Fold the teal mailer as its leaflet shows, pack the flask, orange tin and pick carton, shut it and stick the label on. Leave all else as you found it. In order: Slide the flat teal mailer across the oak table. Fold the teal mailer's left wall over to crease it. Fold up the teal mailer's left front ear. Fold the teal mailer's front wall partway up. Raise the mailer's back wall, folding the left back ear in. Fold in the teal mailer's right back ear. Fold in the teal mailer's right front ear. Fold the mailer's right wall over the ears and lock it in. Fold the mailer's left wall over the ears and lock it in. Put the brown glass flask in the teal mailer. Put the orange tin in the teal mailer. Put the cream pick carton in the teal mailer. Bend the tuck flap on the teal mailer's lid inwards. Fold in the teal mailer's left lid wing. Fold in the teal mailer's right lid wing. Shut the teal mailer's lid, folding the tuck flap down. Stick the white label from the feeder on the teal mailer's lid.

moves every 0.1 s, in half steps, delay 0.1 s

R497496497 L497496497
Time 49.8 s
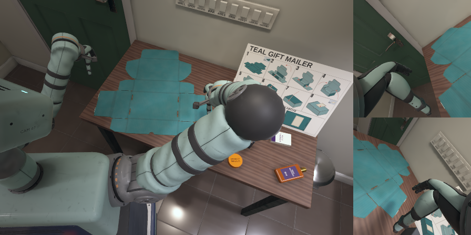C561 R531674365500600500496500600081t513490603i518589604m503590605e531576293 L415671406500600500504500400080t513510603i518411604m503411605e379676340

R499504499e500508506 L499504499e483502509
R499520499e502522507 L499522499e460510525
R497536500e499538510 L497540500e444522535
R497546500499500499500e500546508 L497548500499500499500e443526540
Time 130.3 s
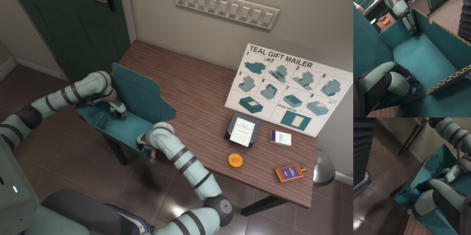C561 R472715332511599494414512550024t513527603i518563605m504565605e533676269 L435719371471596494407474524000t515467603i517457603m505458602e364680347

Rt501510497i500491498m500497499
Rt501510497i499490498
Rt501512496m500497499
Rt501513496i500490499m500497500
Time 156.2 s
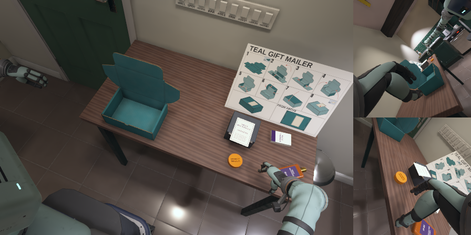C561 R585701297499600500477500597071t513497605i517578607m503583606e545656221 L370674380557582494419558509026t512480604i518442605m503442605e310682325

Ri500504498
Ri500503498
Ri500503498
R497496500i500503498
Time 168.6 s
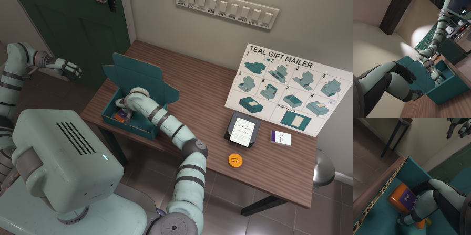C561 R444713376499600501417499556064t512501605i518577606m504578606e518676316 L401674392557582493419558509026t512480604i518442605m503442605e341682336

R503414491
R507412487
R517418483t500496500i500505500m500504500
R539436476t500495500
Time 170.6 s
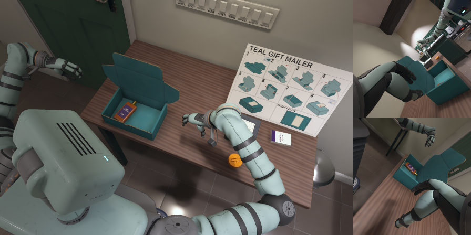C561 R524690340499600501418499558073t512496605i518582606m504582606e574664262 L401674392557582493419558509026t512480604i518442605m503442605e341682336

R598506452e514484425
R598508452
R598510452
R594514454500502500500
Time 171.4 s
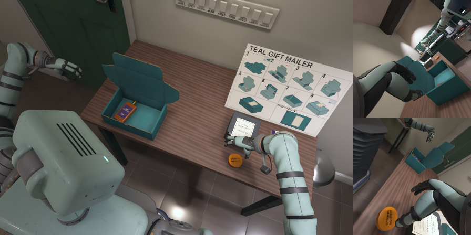C561 R562698322499600501419498559073t512496605i518582606m504582606e576661238 L401674392557582493419558509026t512480604i518442605m503442605e341682336

R508510494
hold
hold
hold
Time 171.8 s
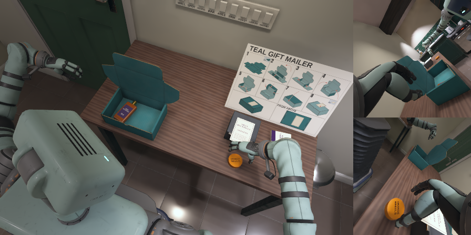C561 R564701321499600501419499559073t512496605i518582606m504582606e576661237 L401674392557582493419558510026t512480604i518442605m503442605e341682336

R500498497
R499514499
R496538499499500499500
R494554497
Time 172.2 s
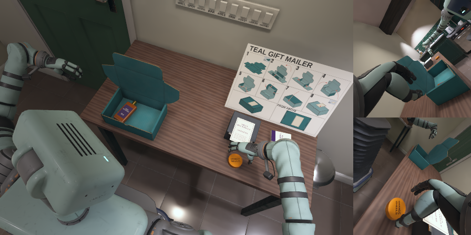C561 R563705321499600500419499559073t512496605i518582606m504582606e576663238 L401674392557582493419558510026t512480604i518442605m503442605e341682336

R497556497
R497550497
R499540499
R500526497500500497500
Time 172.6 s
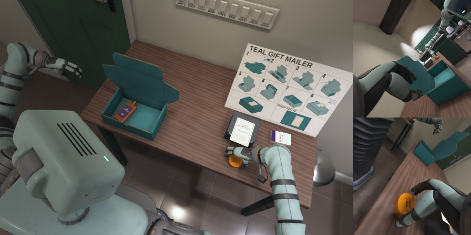C561 R563717321500600500419500559073t512496605i518582606m504582606e574670238 L401674392557582493419558510026t512480604i518442605m503442605e341682336

hold
R499500499
hold
Rt500504500i500496500m500495500
Rt500510500i500490500m500490500
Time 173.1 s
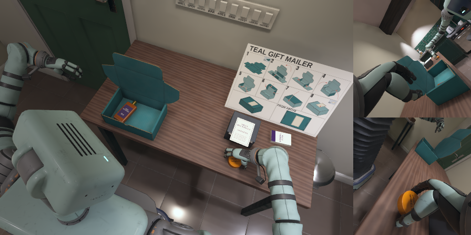C561 R563719321501600500419501559073t512496605i518582606m504582606e574671238 L401674392557582493419558510026t512480604i518442605m503442605e341682336

Rt500510500i500490500m500489500
Rt500510499i500491499m500490499
Rt500502500i500498500m500495500
Rt500499500i500501500m500499500
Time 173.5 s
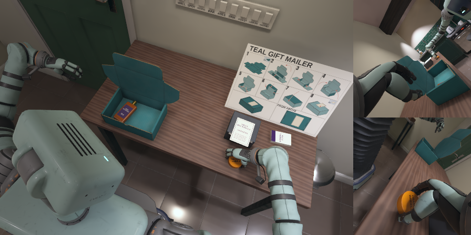C561 R563719321501600500419501559053t513505605i518571605m504571605e574671238 L401674392557582493419558509026t512480604i518442605m503442605e341682336

Rt500508500i500497500m500498499
Rt501516499i500491499m500495499
Rt501521498i500488499m500494499
Rt501519498m500493499
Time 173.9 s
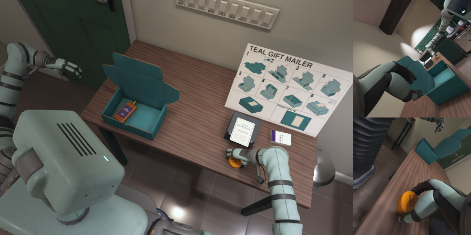C561 R563719321501600500419501559052t513506605i518570605m504571605e574671238 L401674392557582493419558510026t512480604i518442605m503442605e341682336

Rt501520498i499487499m500491499
hold
hold
hold
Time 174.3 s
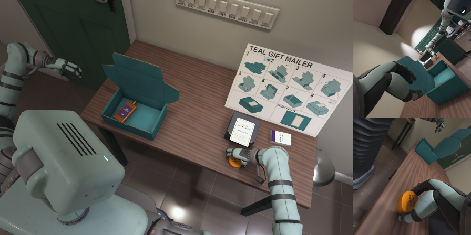C561 R563719321501600500419501559051t513507605i518570605m503570605e574671238 L401674392557582493419558509026t512480604i518442605m503442605e341682336

hold
R497496497
hold
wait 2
R499474499
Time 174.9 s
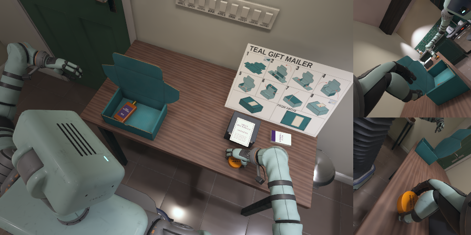C561 R563718321501600500419501559051t513507605i518570605m503570605e574671238 L401674392557582493419558510026t512480604i518442605m503442605e341682336

R499448499
R499432499
R497424500t500521498
R489424503
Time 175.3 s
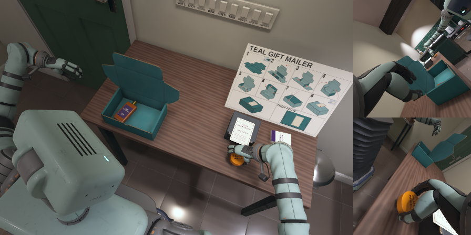C561 R563705321501600500419501559051t513507605i518570605m503570605e576663238 L401674392557582493419558510026t512480604i518442605m503442605e341682336

R473430511
R452448521
R433466530
R417476537
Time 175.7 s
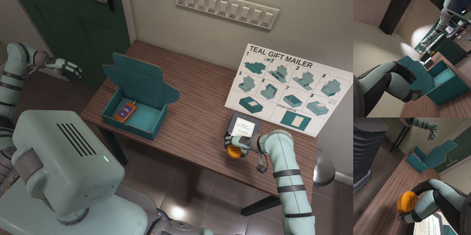C561 R553694326501600500419501559051t512507605i518570605m503570605e577659243 L401674392557582493419558510026t512480604i518442605m503442605e341682336

R408484542
R406486543
R405486542
R403486543
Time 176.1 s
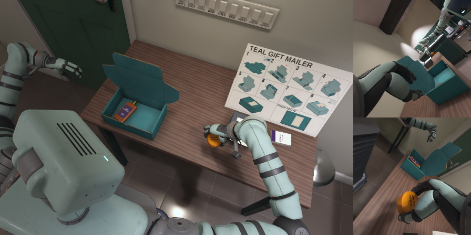C561 R533691336501600499419501559051t512507605i518570605m503570605e576662257 L401674392557582493419557510026t512480604i518442605m503442605e341682336

R403488543
R405490545e469524587
R408492547
R409496552
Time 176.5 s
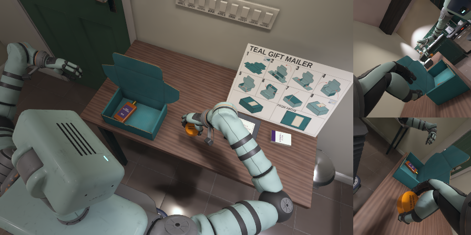C561 R512690346501600499419501559051t512507605i518570605m503570605e570665276 L401674392557582493419557509026t512480604i518442605m503442605e341682336

R411502556
R414506559
R415506560
R415508560
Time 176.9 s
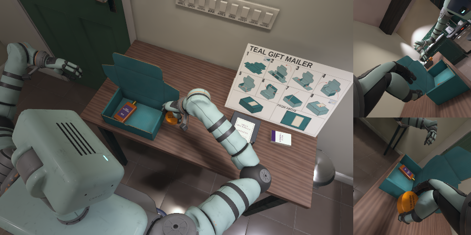C561 R493691359501600499419501559051t512507605i518570605m503570605e558667294 L401674392557582493419558509026t512480604i518442605m503442605e341682336

R416508559
R418508560
R422508556
R451504534
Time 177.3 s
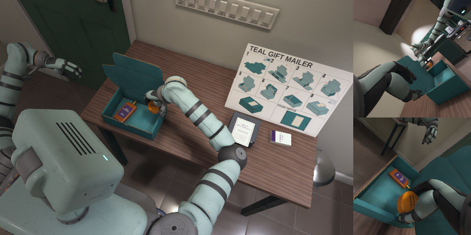C561 R475693373501600499419501559051t512507605i518570605m503570605e542666309 L401674392557582493419558509026t512480604i518442605m503442605e341682336

R485500510
Re494512500
hold
hold
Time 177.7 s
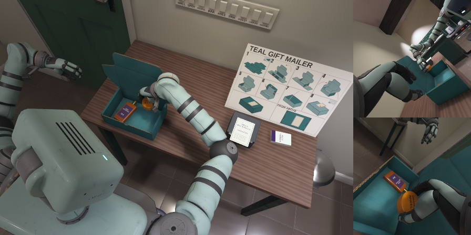C561 R473694374501600500419501559051t512507605i518570605m503570605e540668310 L401674392557582493419558509026t512480604i518442605m503442605e341682336

hold
hold
R503522500501502501500
R504548501
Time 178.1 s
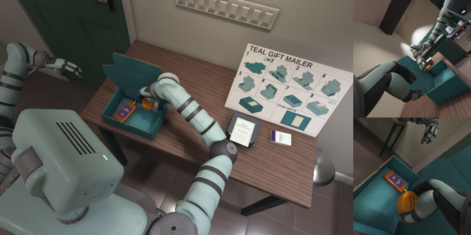C561 R473696375500600500420500560051t512507605i518570605m503570605e539669309 L401674392557582493419558509026t512480604i518442605m503442605e341682336

R503562500
R503566497500502500500
R503564497
R500556497
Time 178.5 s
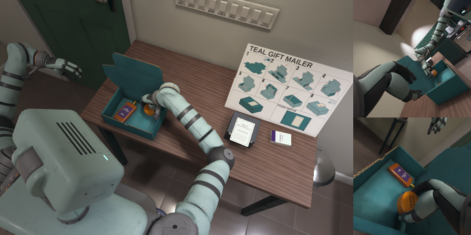C561 R473710375500600500420500560051t512507605i518570605m503570605e538678306 L401674392557582493419558509026t512480604i518442605m503442605e341682336

R500540497
R503526497t500516499i500491499m501493499
R501514496t500505500i500497500m500498500
R500502497t500499500i500501500m500501500
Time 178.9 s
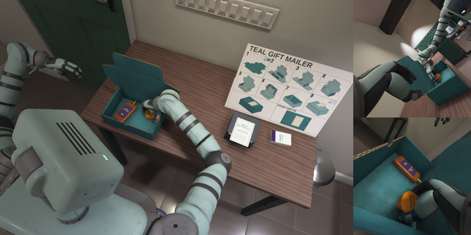C561 R473717375500600500420500560051t512506605i518570605m504570606e537681305 L401674392557582493419558509026t512480604i518442605m503442605e341682336

Rt500499500i500502500
Rt500499500i500502500m500502500
Rt500498500i500502500m500503500
Rt500496500i500505500m500506500
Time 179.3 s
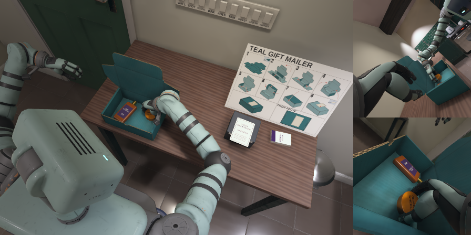C561 R473718375500600500420500560056t512504605i518572606m503573606e537682305 L401674392557582493419558509026t512480604i518442605m503442605e341682336

Ri500505500m500505500
Rt500499500m500503500
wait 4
Rt501500500
R503496497
hold
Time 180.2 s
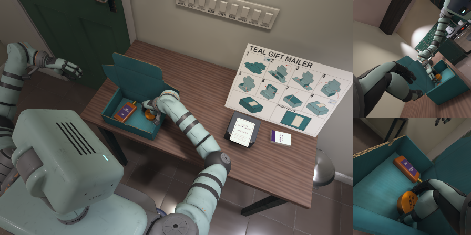C561 R473718375500600500420500560063t512502605i518577606m503578606e537681305 L401674392557582493419558509026t512480604i518442605m503442605e341682336

hold
hold
R501468496
R501438496
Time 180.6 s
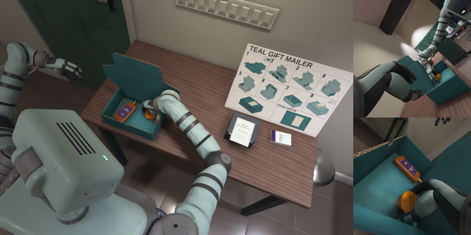C561 R473715375500600500420500560063t513502605i518577606m503578606e538680305 L401674392557582493419558509026t512480604i518442605m503442605e341682336

R500422494
R500416492
R504412487500502500500
R514418480500506500500t500496500i500504500m500503500
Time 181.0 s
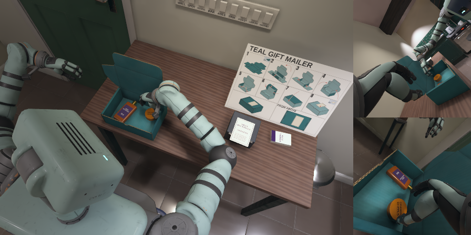C561 R473698374500600500421500561063t513502605i518577606m503578606e541670308 L401674392557582493419558509026t512480604i518442605m503442605e341682336

R533436468499514501500t500495500i500505500m500505500
R551458455499520501500
R569478445500526500500
R581494439500532500500e569500433
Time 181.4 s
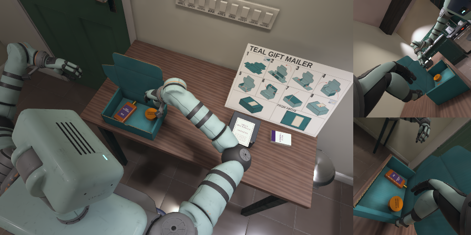C561 R484688365500600501430499572073t513497605i518582606m503582606e553664301 L401674392557582493419558509026t512480604i518442605m503442605e341682336

R585502434499534501500e568502423
R588502434497534500500e565494418
R588502440499534499500
R589502447499532499500
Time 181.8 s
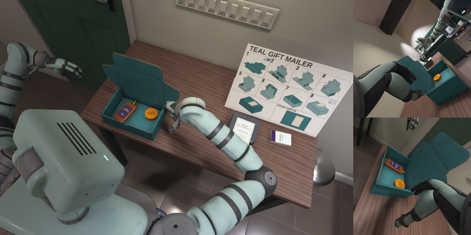C561 R502689351500600501451499587073t513497605i518582606m503582606e567663283 L401674392557582493419558509026t512480604i518442605m503442605e341682336

R595502461500528500500
R600504476499524501500
R603504488497522500500
R605504498499520499500
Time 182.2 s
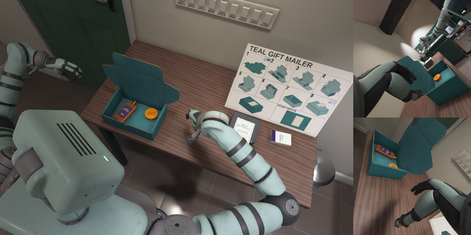C561 R521689346499600500467499594073t513497605i518582606m503582606e573660269 L401674392557582493419558510026t512480604i518442605m503442605e341682336

R606502502500518497500
R606502502500518500500
R606502502500518500500e505498466
R605502500501520499500
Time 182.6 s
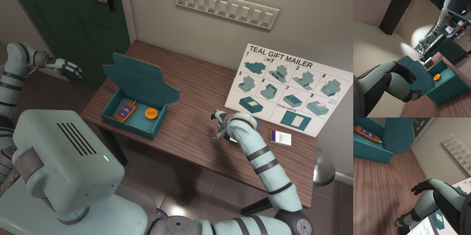C561 R547690347499600500482500598073t513497605i518582606m503582606e577656255 L401674392557582493419558509026t512480604i518442605m503442605e341682336

R603502502500520497500
R603502502499518499500
R603502502500518500500
R605504500501518499500
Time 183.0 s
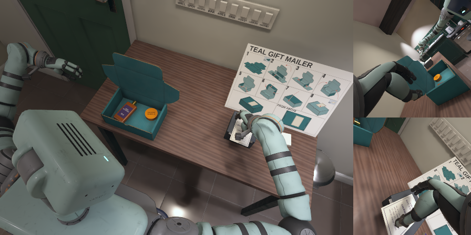C561 R570691347499600500496500600073t513497605i518582606m503582606e577655251 L401674392557582493419558509026t512480604i518442605m503442605e341682336

R606502502500518497500
R605502503500520497500
R602502503501520499500
R600502502501518499500
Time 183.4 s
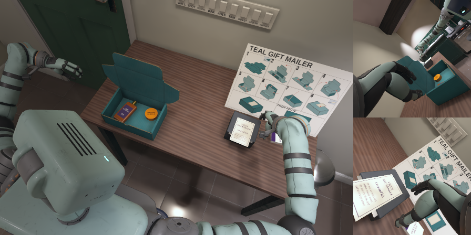C561 R594693348499600500511500599073t513497605i518582606m503582606e577656253 L401674392557582493419558509026t512480604i518442605m503442605e341682336

R598506502500518497500
R589516502500516497500
R569534503501512499500
R548546502500508497500
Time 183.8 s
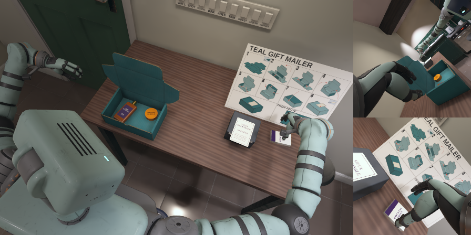C561 R613697348499600501522500598073t513497605i518582606m503582606e575659261 L401674392557582493419558509026t512480604i518442605m503442605e341682336

R524532501499506499500
R506510500
hold
hold
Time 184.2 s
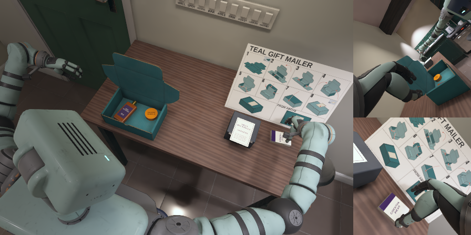C561 R617702349499600500524500597073t513497605i518582606m503582606e574661264 L401674392557582493419558510026t512480604i518442605m503442605e341682336

hold
hold
R497496500
hold
R497496500
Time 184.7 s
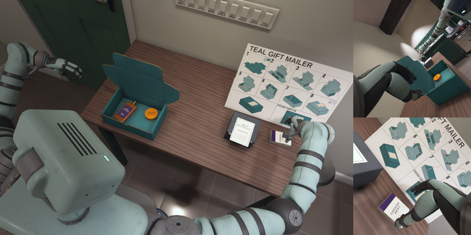C561 R617702349500600500524500597073t513497605i518582606m503582606e574661264 L401674392557582493419558509026t512480604i518442605m503442605e341682336

hold
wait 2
R498524496501498499500
R497550494
R497558494
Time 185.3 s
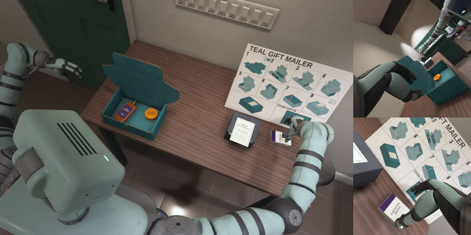C561 R616706349500600500523500597073t513497605i518582606m503582606e574664263 L401674392557582493419558510026t512480604i518442605m503442605e341682336

R497552497
R499542499
R499532499
R497516497
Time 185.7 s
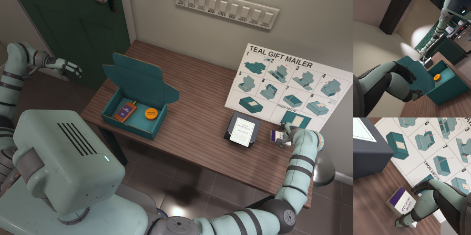C561 R616717349500600500523500597073t513497605i518582606m503582606e572669264 L401674392557582493419558509026t512480604i518442605m503442605e341682336

hold
hold
Rt500502500i500498500m500498500
Rt500508500i500492500m500492500
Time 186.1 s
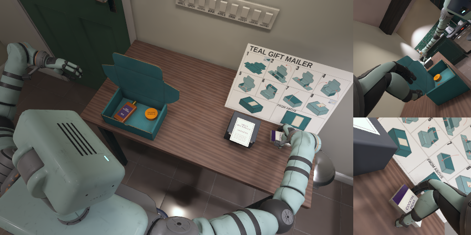C561 R616718348500600500523500597072t513497605i518581606m503582606e572669264 L401674392557582493419558510026t512480604i518442605m503442605e341682336

Rt500511500i500489500m500489500
Rt500510500i500489500m500489500
Rt499500500i499500500m500500499
Rt500504500i500498500m500499500
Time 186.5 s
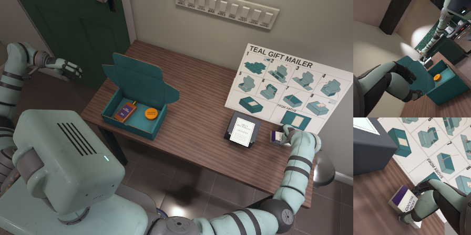C561 R616718349500600500523500597055t513505605i518572606m503573605e572669264 L401674392557582493419558510026t512480604i518442605m503442605e341682336

Rt500508500i500496500m500499500
Rm500497500
Ri500495500
Rt500507499m500496499
hold
R499492499i500494499 L501496499499498499500
R499474499 L509486503490490499500
